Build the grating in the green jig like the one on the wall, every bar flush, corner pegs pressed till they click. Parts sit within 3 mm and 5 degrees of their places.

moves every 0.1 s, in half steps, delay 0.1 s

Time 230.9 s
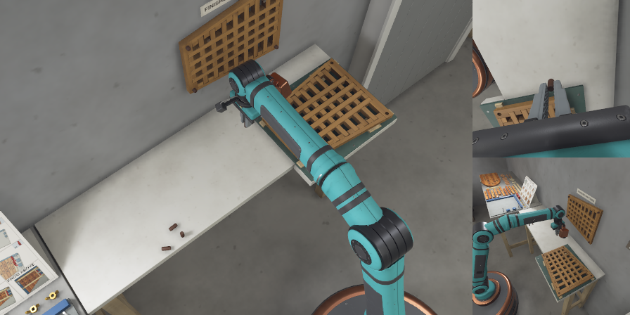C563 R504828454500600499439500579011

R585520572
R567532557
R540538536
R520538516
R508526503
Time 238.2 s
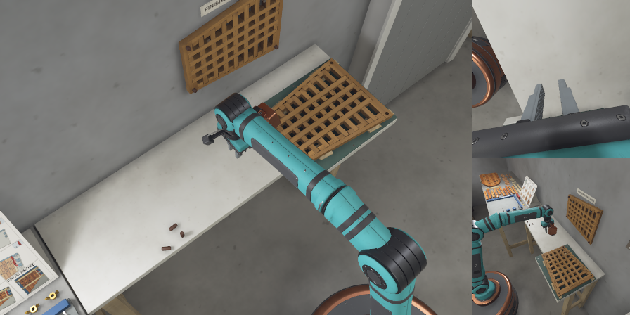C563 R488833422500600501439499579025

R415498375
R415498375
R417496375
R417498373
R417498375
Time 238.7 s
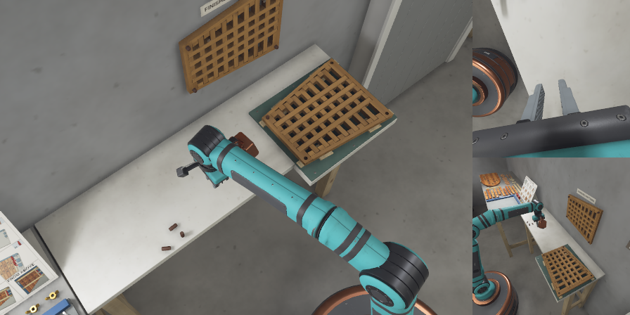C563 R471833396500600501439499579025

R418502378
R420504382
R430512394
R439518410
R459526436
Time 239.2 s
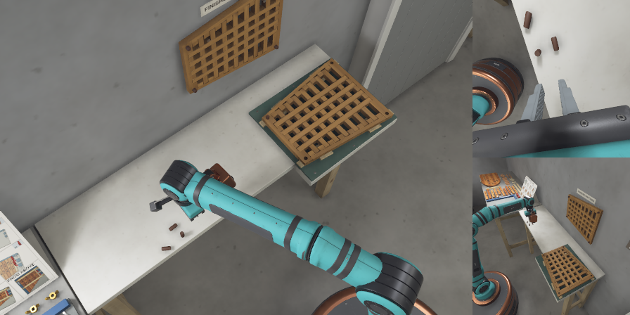C563 R455834373500600501439499579025

R475530459
R489522480
hold
R500502498
hold
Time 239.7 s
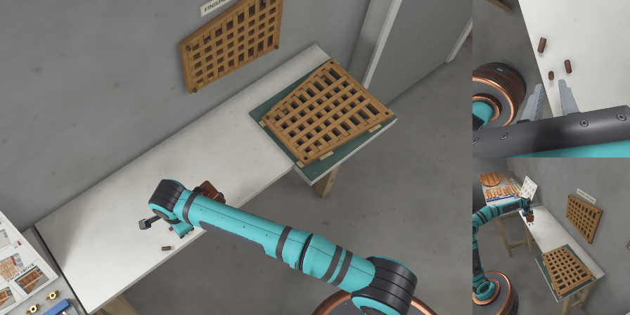C563 R450839366500600501439500579025

hold
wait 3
R506496503
hold
hold
hold
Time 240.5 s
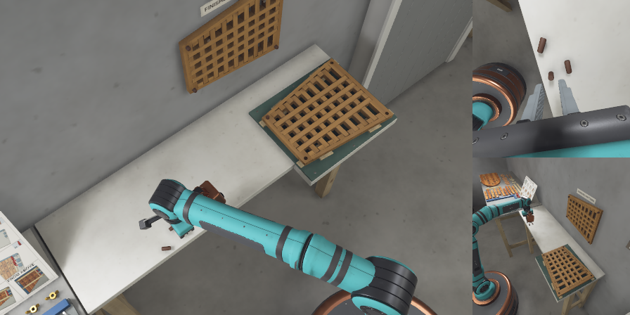C563 R451839366500600500439500579025

hold
R502512498
R502528498
R502544498
R504550501
R504544501
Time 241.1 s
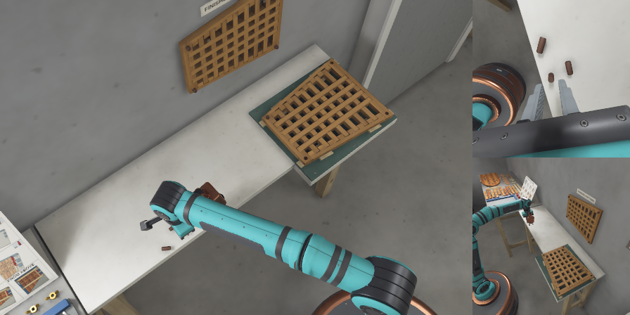C563 R451844366500600500439500579025

R504536501
hold
hold
R502500498
R502498498500500500475
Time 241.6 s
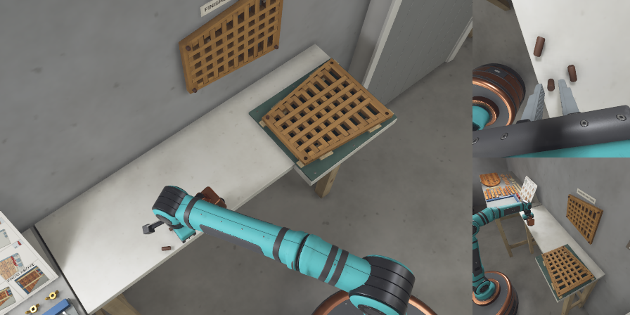C563 R451850366500600500439500579025

hold
R502498500
hold
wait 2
R502480500
R504460501
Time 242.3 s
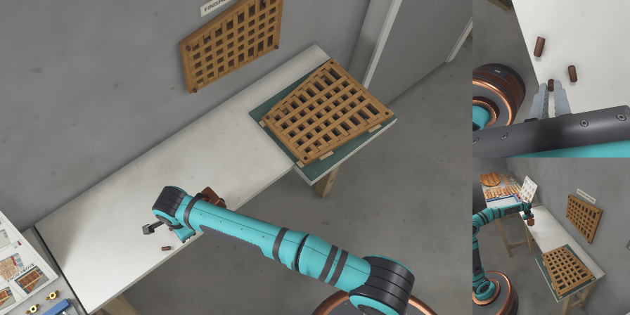C563 R451850366500600500439500579011

R506434501
R513416504
R531406518
R555404534
R582422551
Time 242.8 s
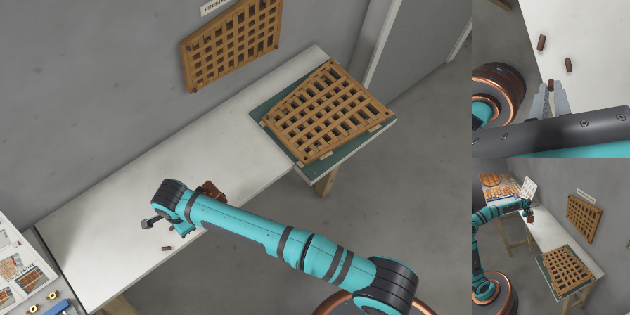C563 R453836367500600500439500579011

R602444563
R615468570
R621484573
R623492575
R623496575
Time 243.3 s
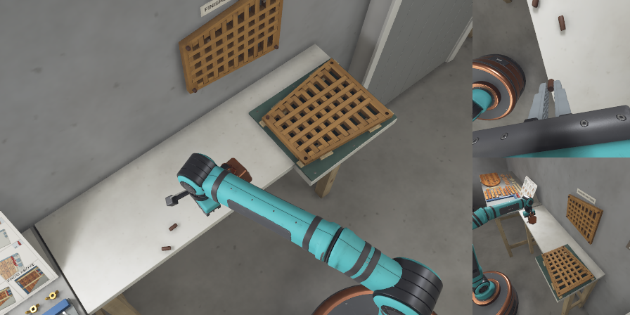C563 R474827381499600500439500579011

R623498575
R623498575
R623498575
R623498575
R623498575
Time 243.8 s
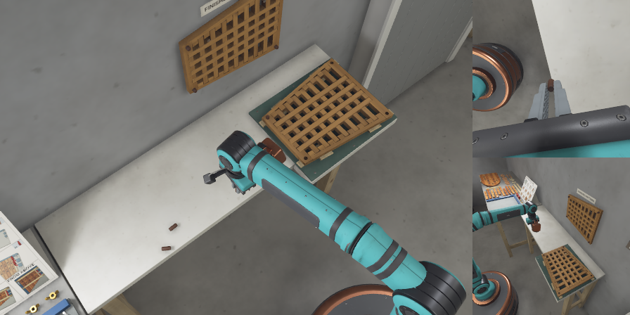C563 R498827396499600500439500579011

R623498575
R623500575
R623500575
R623500575
R623500573
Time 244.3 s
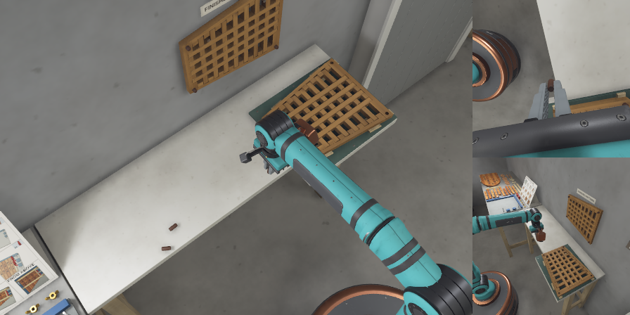C563 R522827412499600500439500579011

R619504572
R613508569
R597520558
R577530546
R548540529
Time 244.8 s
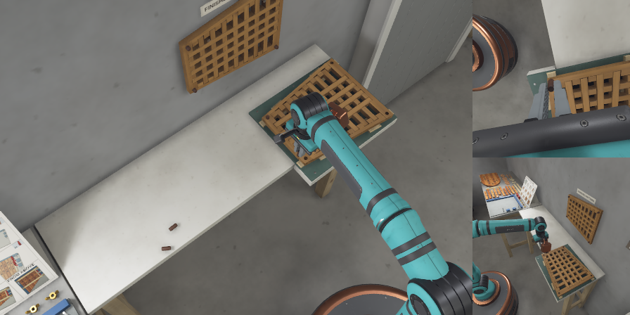C563 R545829426499600500439500579011

R524540514
R509528504
R502514498
hold
hold
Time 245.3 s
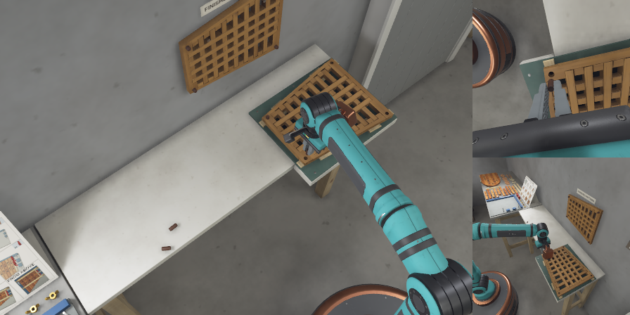C563 R549836429500600500439500579011

hold
hold
hold
R498498498
R497498495
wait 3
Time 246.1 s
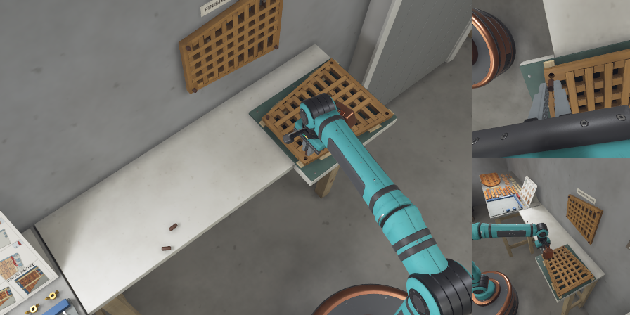C563 R549836429500600500439500579011

hold
R502516498
R502532500
R502538500
R500532500
R500522498
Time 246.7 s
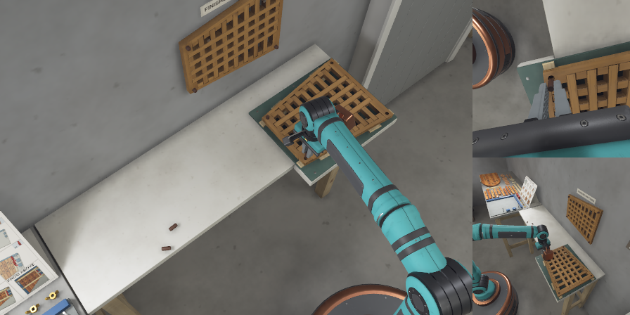C563 R549841429500600500439500579011

R500516498
R500512498
R500512498
R501510496
R501508496
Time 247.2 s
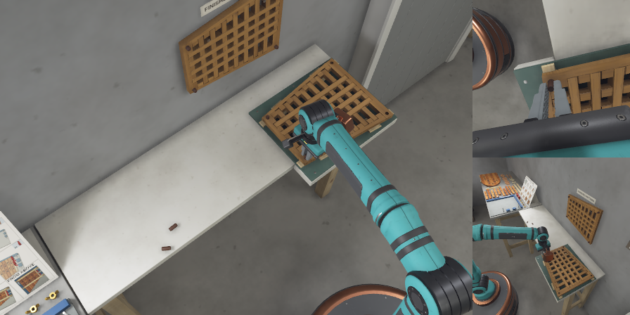C563 R549845429500600500439500579011

R501506496
R500502498
hold
hold
R500500498500500500511
hold
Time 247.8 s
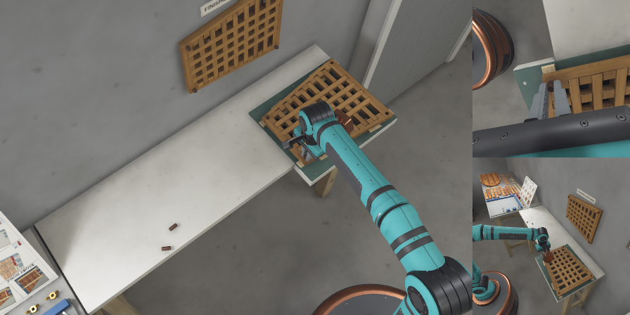C563 R549846429500600500439500579016

hold
hold
R500488498
R500474498
R500470498
hold
